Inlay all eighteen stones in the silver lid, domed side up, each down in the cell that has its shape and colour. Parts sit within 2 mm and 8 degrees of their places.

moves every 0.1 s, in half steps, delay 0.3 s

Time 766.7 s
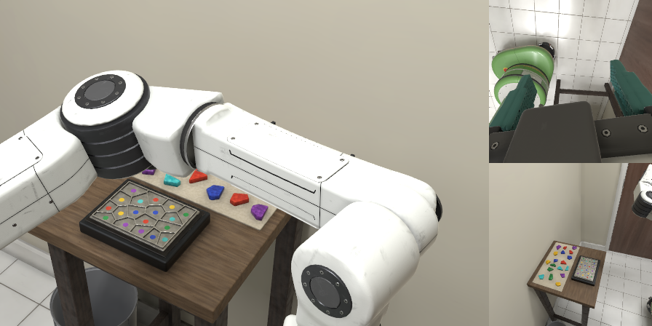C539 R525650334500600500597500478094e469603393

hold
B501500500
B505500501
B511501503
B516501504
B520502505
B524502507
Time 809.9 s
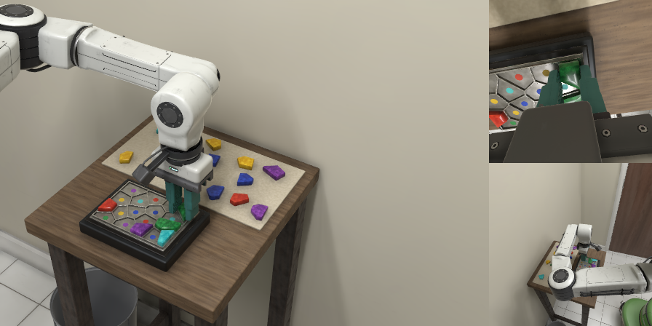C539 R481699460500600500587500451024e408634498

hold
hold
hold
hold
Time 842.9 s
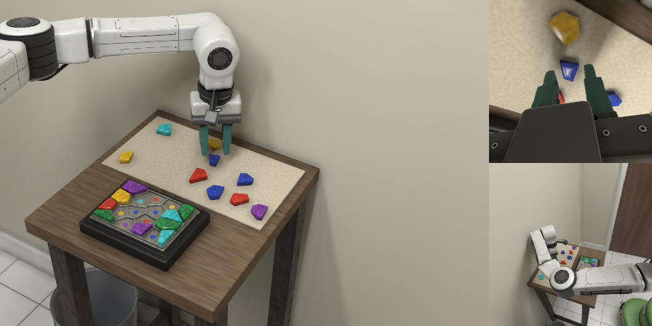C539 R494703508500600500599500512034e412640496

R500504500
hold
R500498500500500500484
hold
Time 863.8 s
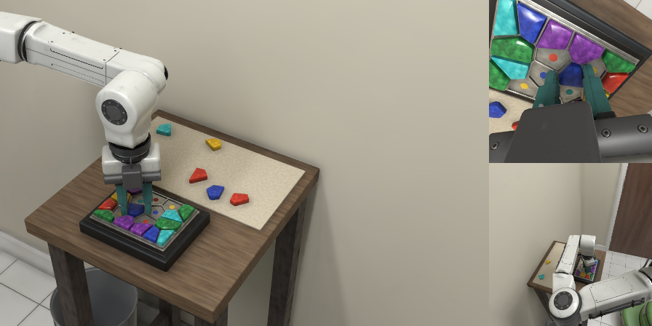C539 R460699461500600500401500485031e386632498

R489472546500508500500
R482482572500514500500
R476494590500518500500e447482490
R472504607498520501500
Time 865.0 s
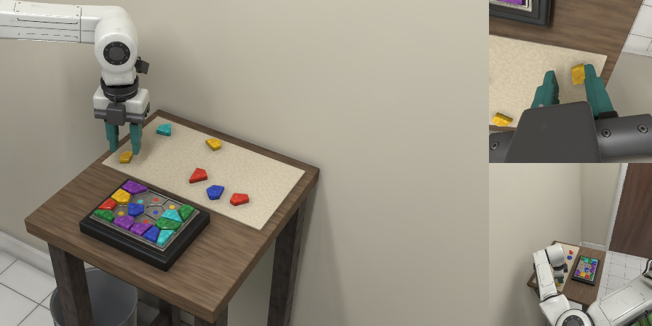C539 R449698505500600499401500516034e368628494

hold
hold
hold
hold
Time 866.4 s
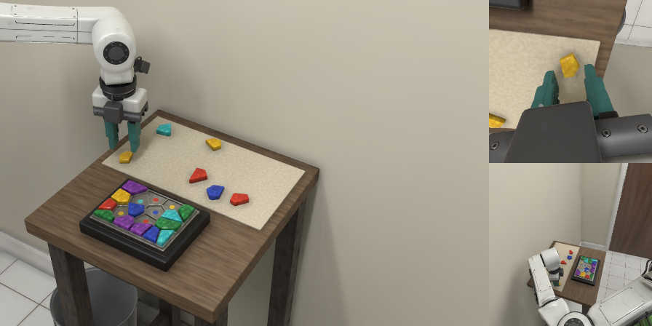C539 R448700508500600500402500521034e367630494

R502512499
hold
hold
R500498500501500502484
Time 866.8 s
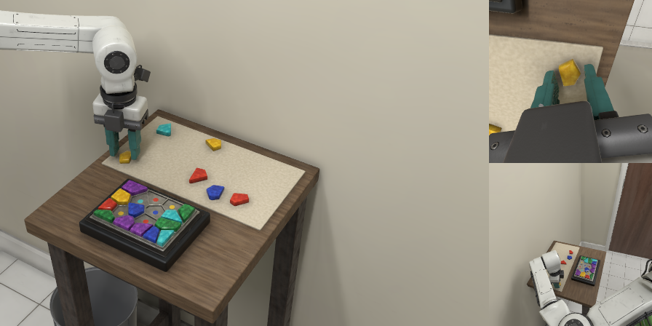C539 R448706508500600500402500521034e367633494

hold
hold
R500500500
hold
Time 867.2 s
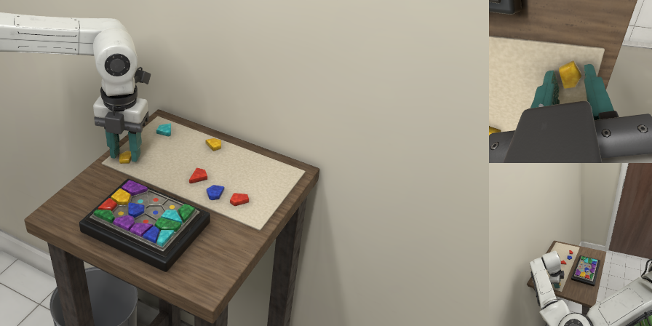C539 R448706508500600501402500521034e368633494

hold
hold
hold
hold
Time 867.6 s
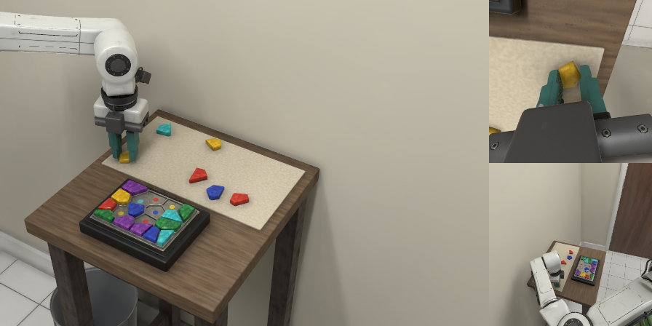C539 R448706508500600501402500521024e368633494

hold
R498500501
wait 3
R500488500
R500474497
R502462480500496500500
R503456461500492500500e498470501
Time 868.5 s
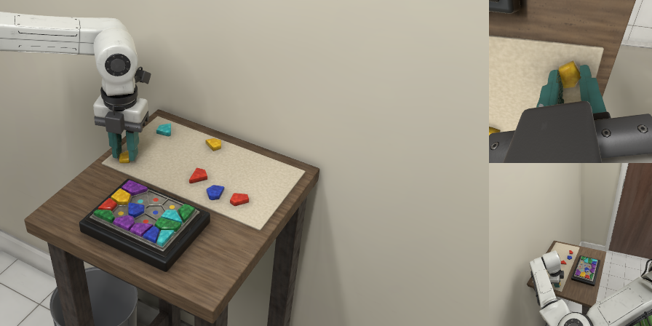C539 R447706508500600501402500521024e367633494

R506458432500486500500e498470501
R509464409498482501500e503478503
R511474392500478500500e514490504
R510482384500478500500e524494506
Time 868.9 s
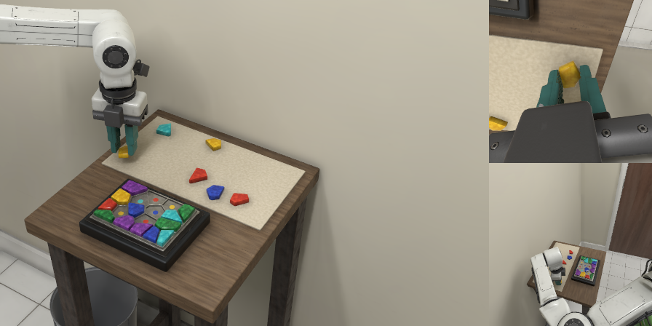C539 R448698503500600501401500517024e367627494

R510488387500478500500e529496510
R511494394498478501500e539504512
R508500410497478500500e543508508
R506504427498480501500
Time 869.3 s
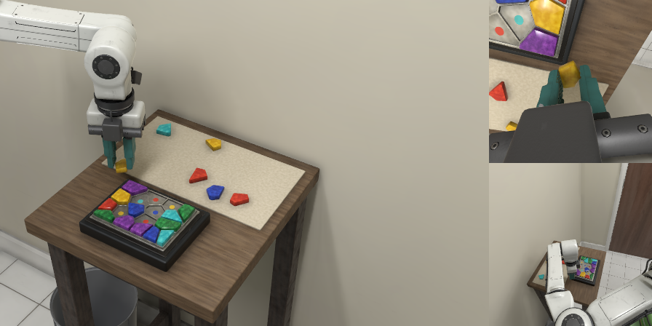C539 R450693480500600501400500501024e371625495

R503510451500486500500
R504510471500492500500
R501508486
hold
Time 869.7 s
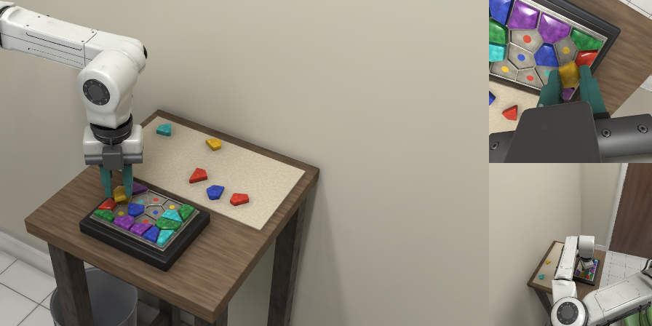C539 R452693462499600501401499487024e379627497

R500500500
hold
hold
R500506500
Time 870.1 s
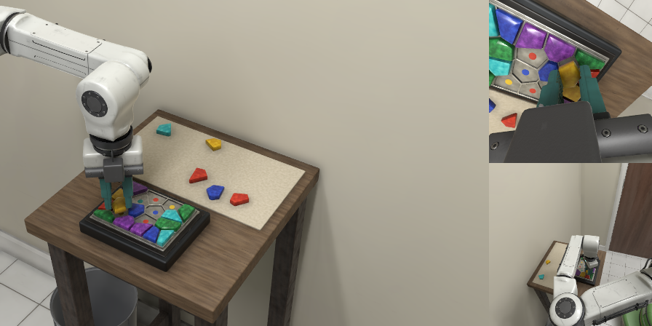C539 R453695460499600501401499484024e380628498

R501514502
R501516502
R500512500500500500510
R500506500500500500503
hold
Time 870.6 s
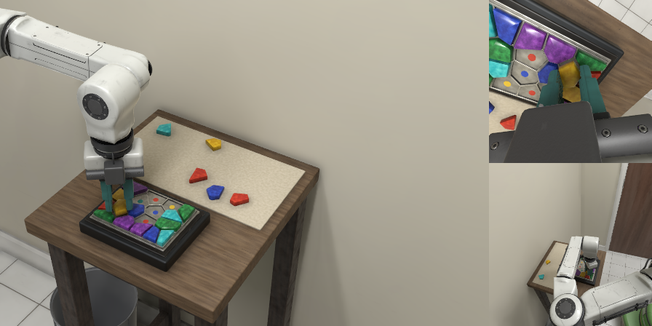C539 R453697460499600501401499484024e380630497

R500500500
hold
hold
hold
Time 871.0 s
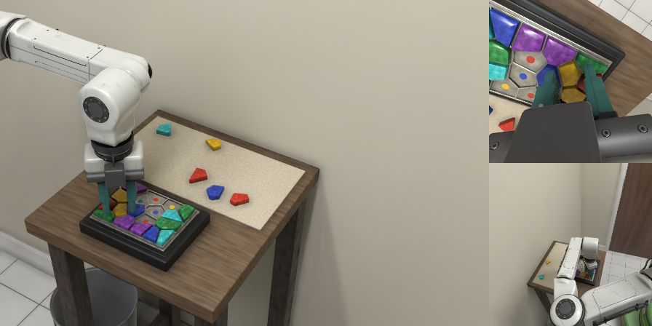C539 R453698460499600500401499484034e380630497

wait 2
R500488500
R500476500500498500512
R507472505500484500500
R518476509500468500500
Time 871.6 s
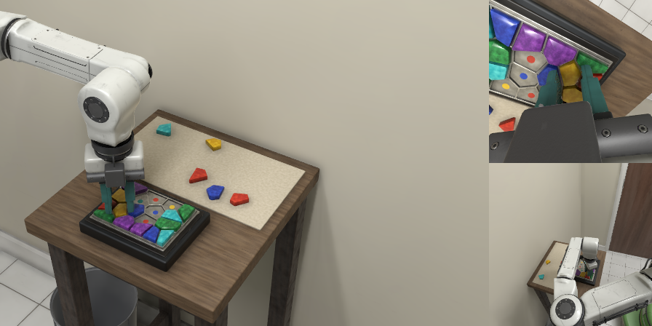C539 R453697460499600500401499484027e380630497

R531484516499450498500e523496502
R539490522499434498500e528498502
R547496525500422500500e535504505
R552500527500418500500e539510503
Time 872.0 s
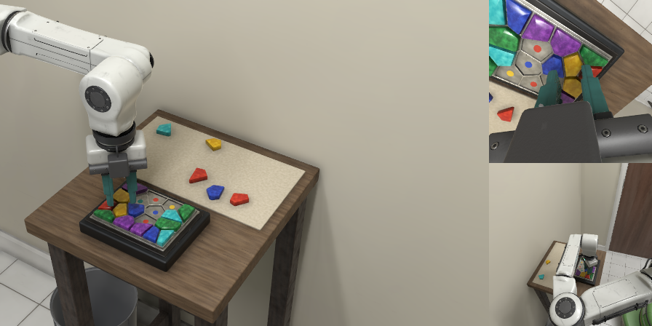C539 R455692461499600500405500469036e382628498

R553504529502416499500e541510502
R551504530502414499500e538508502
R551506530502414499500e540508501
R553508529500414500500e540510501
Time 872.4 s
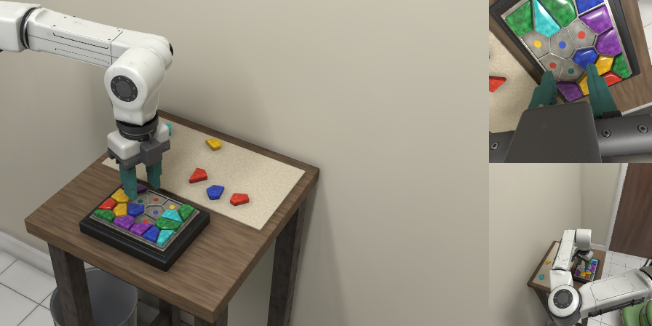C539 R465692467500600500437499423039e390629499

R552508527500414500500
R552510527502414499500
R550512529502414499500
R550514529502416499500e540512495
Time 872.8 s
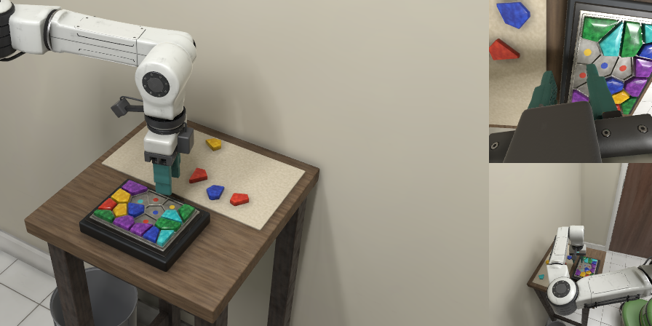C539 R476693474499600500495500400039e399631499

R547514525500416500500e537510495
R542514522499416498500e535508495
R534514519500422497500e525512495
R527514517502434499500
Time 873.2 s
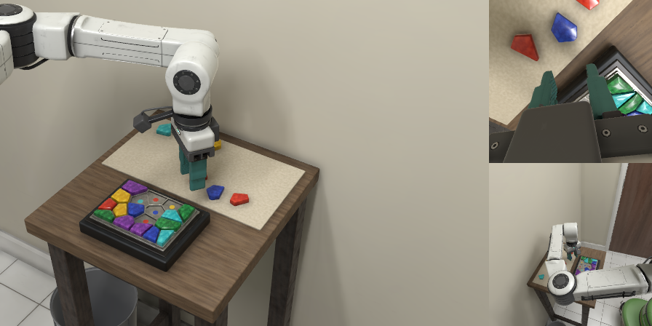C539 R487696480500600500554500416039e408634498

R519512510500452500500
R509512505500468500500
R504506502502484499500
R500502500502494499500
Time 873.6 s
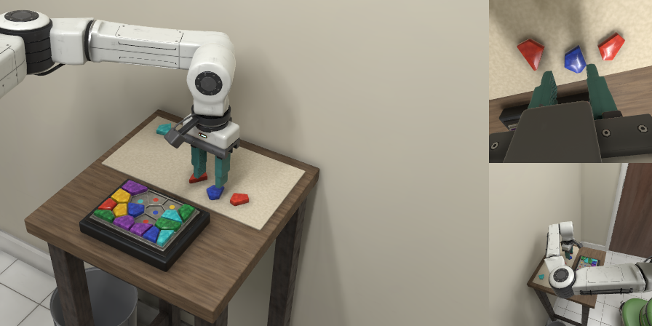C539 R494699484500600500589500455039e413637497

hold
R500498500
hold
R500508500
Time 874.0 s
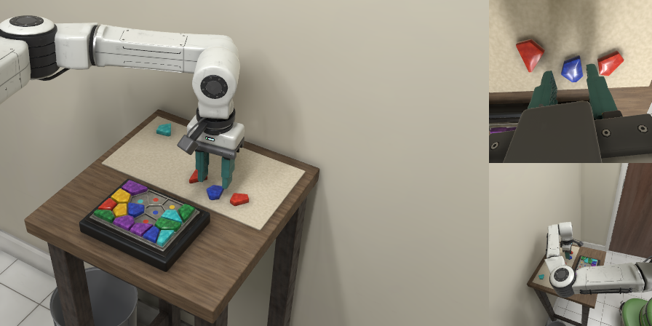C539 R494700484500600500594500465039e413638497

R499524498500498500500
R499532498
R500530500
R500520500
hold
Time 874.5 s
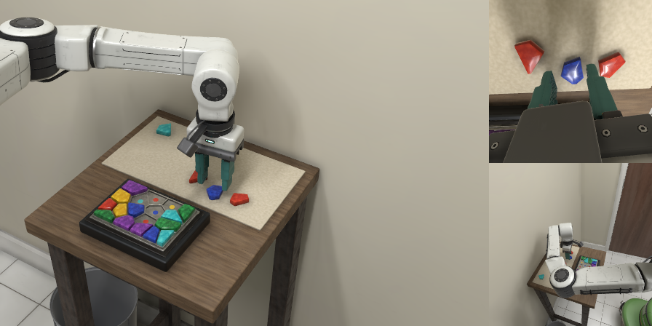C539 R494704484500600500594500465039e413641496

hold
R500498500500500500484
hold
hold
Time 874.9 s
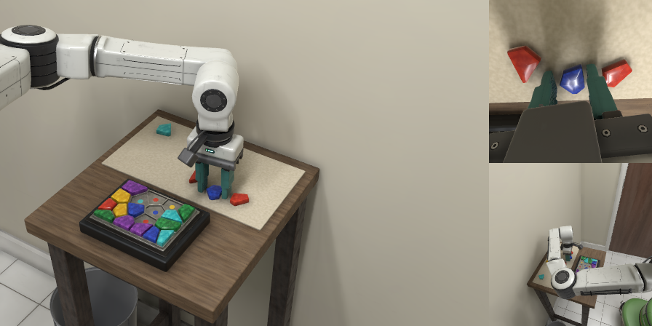C539 R494707484500600500594500465039e413642496

hold
hold
hold
hold
hold
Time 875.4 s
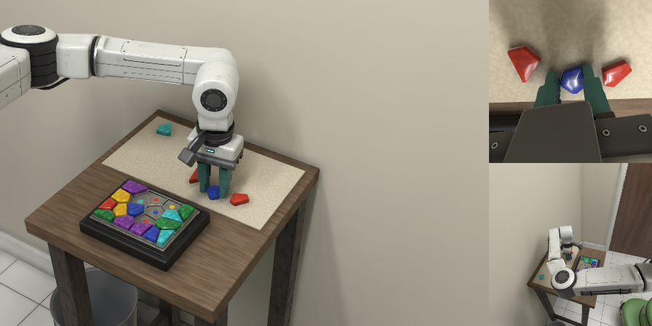C539 R494707484500600500594500465030e413642496

R500488500
R499474498500502500500e503480503
R496468495500514500500e497472505
R491468492500530500500e494476505
R482470484500548500500
R472468476500560500500
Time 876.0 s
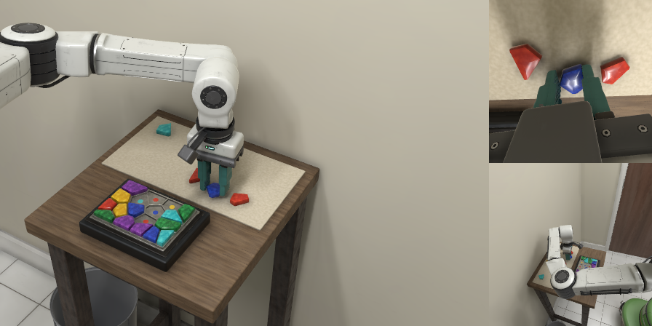C539 R494704484500600500593500464029e413639497

R465472467498570501500
R461478462498576501500e475482505
R458482459500578500500e473482505
R457484461500578500500e470484504
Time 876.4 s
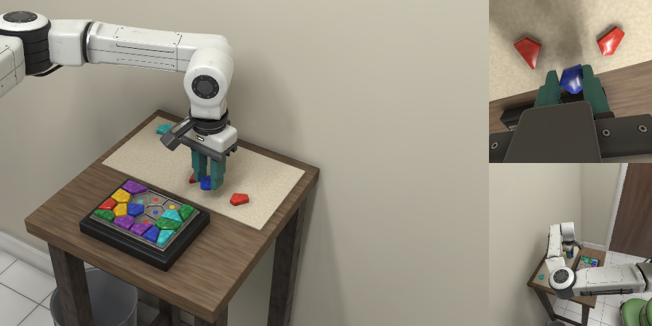C539 R490697480501600500574500433029e408636498

R455490459500578500500e471488503
R457494461500578500500e471490503
R458498462500580500500e477494501
R462500467501578502500e480496501
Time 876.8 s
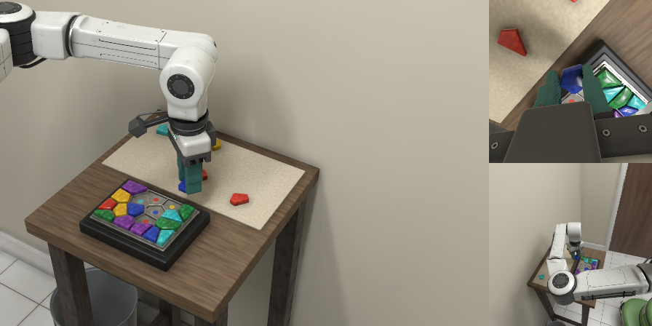C539 R481694472501600500526500403029e402632499

R468504472501570502500e483498501
R475506477498560501500e487500500
R484508484498546501500e493498501
R491508492500530500500
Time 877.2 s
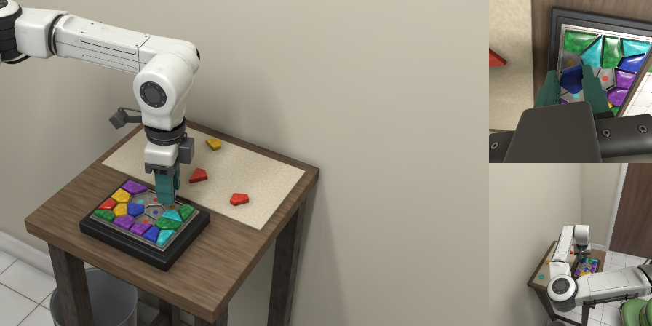C539 R473693464501600500469501405029e397631499

R497506497500514500500
R499502498
hold
R500500500500500500500
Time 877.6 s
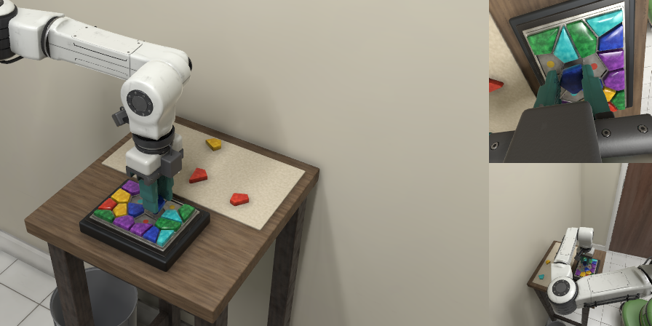C539 R469695461500600500443500418029e396631499

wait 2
R500506500
R500512500
R500514500
R500512500
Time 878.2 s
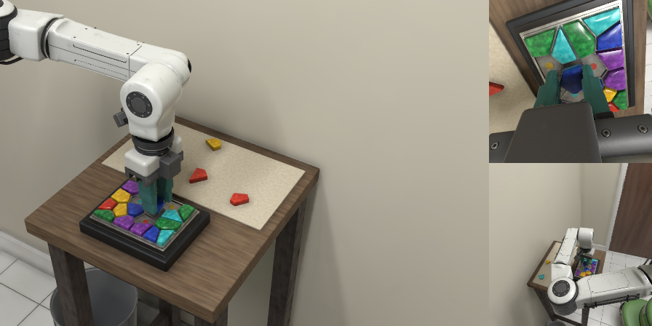C539 R469696461500600500442500418029e396632499

R500510500
R500506500500502500510
R500502500500502500504
hold
